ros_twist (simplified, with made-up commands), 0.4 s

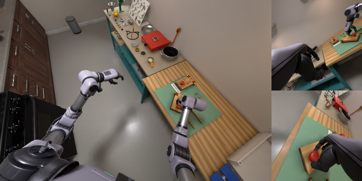R 565 -244 950, -19 -17 -97, 83 50 -25, 18, tips 14 24 124, 22 69 125, 5 45 63, -12 42 56, -27 39 52. L 499 275 1147, 28 -20 -94, -77 53 -34, 24, tips 15 -20 125, 23 -73 125, 5 -44 74, -11 -40 66, -27 -38 59. Base. Camera 217 23 1720, 40 17 -90, 38 -92 0

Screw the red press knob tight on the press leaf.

right_twist: {linear: {x: -0.007, y: -0.005, z: 0.000}, angular: {x: 0.01, y: 0.01, z: -2.18}}
right_gripper: {position: 0.003}
right_thumb: {thumb_x: 0.000, thumb_y: 0.000, thumb_z: 0.000}
right_index: {index_x: 0.000, index_y: -0.003, index_z: 0.001}
right_middle: {middle_x: 0.000, middle_y: 0.000, middle_z: 0.000}
right_ring: {ring_x: 0.000, ring_y: 0.000, ring_z: 0.000}
right_little: {little_x: -0.001, little_y: 0.002, little_z: -0.002}
left_twist: {linear: {x: 0.000, y: 0.000, z: 0.000}, angular: {x: 0.00, y: 0.00, z: 0.00}}
left_gripper: {position: 0.024}
left_thumb: {thumb_x: 0.000, thumb_y: 0.000, thumb_z: 0.000}
left_index: {index_x: 0.000, index_y: 0.000, index_z: 0.000}
left_middle: {middle_x: 0.000, middle_y: 0.000, middle_z: 0.000}
left_ring: {ring_x: 0.000, ring_y: 0.000, ring_z: 0.000}
left_little: {little_x: 0.000, little_y: 0.000, little_z: 0.000}
cmd_vel: {linear: {x: 0.000, y: 0.000}, angular: {z: 0.000}}
